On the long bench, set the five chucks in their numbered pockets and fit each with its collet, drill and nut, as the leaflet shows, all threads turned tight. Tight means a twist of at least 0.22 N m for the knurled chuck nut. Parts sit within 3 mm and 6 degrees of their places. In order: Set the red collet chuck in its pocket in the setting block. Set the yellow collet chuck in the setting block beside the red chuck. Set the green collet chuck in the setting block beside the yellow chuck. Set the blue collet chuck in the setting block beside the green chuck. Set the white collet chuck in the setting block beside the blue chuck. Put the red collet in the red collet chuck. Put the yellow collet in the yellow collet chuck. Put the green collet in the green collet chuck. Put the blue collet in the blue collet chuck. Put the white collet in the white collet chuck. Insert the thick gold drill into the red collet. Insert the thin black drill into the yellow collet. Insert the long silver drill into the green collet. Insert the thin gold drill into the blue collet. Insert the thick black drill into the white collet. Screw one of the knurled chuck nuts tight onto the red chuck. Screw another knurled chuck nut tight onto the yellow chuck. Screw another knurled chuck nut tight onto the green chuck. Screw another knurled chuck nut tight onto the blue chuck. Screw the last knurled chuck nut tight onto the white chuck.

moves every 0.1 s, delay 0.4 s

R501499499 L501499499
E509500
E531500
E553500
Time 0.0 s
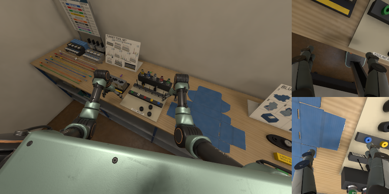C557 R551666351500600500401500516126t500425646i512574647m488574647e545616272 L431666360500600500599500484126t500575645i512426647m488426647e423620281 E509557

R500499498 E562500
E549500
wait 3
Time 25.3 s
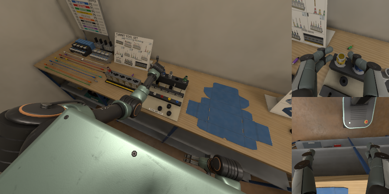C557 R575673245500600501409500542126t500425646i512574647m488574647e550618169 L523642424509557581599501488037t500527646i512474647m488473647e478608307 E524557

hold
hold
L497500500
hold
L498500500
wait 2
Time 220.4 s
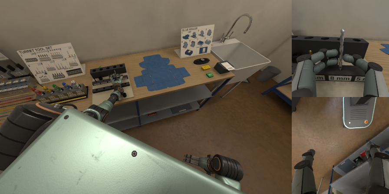C557 R575673246500600501409500542126t500425646i512574647m488574647e551618169 L426666423473509596596500527009t500513630i512487631m488487631e434620299 E524557

Lt500497497i500502498m500502498
L500498499m500501499
L500494499i500502499m500502499
L499488499
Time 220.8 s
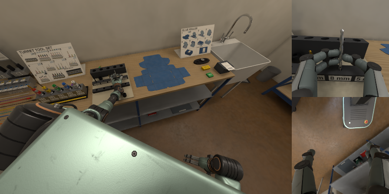C557 R575673246500600501409500542126t500425646i512574647m488574647e551618169 L426665423473509596596500527006t500513630i512490631m488490631e434620299 E524557

L499479499
L497470498500502500500
L490462495501506500500
L483456492501510500500
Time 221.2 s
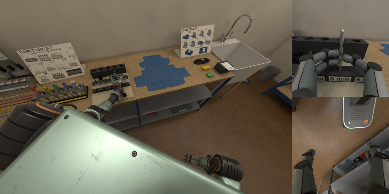C557 R575673245500600501409500542126t500425646i512574647m488574647e551618169 L426664423473509596596500528004t500512629i512490630m488490630e434620298 E524557

L480455491500513500500
L479454492500514500500
L480455492501514500500
L483459493501513500500
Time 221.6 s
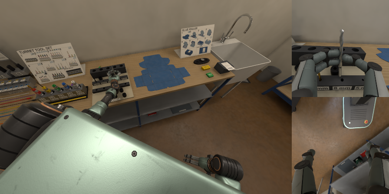C557 R575673245500600501409500542126t500425646i512574647m488574647e550618169 L423652422478509597597500522004t500512629i512490630m488491630e424621292 E524557

L487467494500510499500
L490475495500508500500
L494483496500505500500
L497490498500503500500
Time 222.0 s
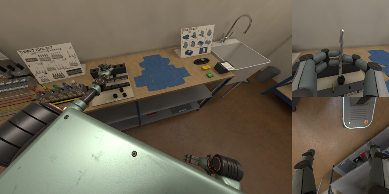C557 R576673246500600501409500542126t500425646i512574647m488574647e551618170 L416633419497508600600500503004t500512629i512490630m488491630e401611287 E524557

hold
hold
hold
B499502504
